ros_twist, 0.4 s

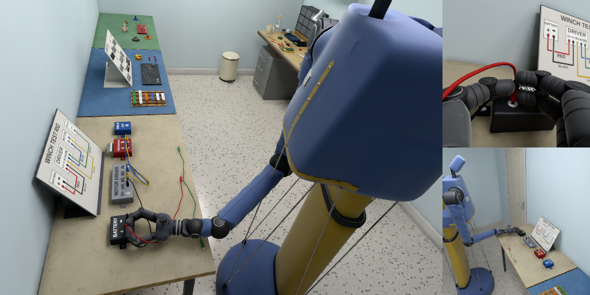R 701 229 73, 99 14 -1, 14 -98 15, 0, tips 0 -13 159, 15 7 160, -15 10 161. Base. Camera 407 807 1017, -1 -77 -64, -99 -9 13

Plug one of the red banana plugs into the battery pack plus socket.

twist: {linear: {x: -0.002, y: -0.001, z: -0.005}, angular: {x: 0.00, y: 0.00, z: 0.00}}
gripper: {position: 0.000}
thumb: {thumb_x: 0.000, thumb_y: 0.000, thumb_z: 0.000}
index: {index_x: 0.000, index_y: 0.000, index_z: 0.000}
middle: {middle_x: 0.000, middle_y: 0.000, middle_z: 0.000}
cmd_vel: {linear: {x: 0.000, y: 0.000}, angular: {z: 0.000}}
